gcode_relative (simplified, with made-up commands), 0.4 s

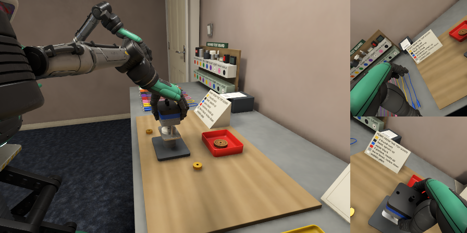R 565 25 934, -1 21 -98, 99 10 1, 52, tips 15 13 124, 21 81 126, 4 80 125, -13 79 121, -28 78 109. L 490 325 1067, 0 0 -100, -100 0 0, 96, tips 15 12 123, 21 -106 124, 4 -106 125, -12 -107 122, -28 -104 102. Camera 472 -537 1165, 19 90 -39, 98 -22 -3

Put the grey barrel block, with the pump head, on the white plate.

T1 G91 G1 X-0.2 Y-0.5 Z-20.3 A1.3 B-0.4 C0.1 S37.4
T2 G91 G1 X-0.1 Y0.2 Z0.0
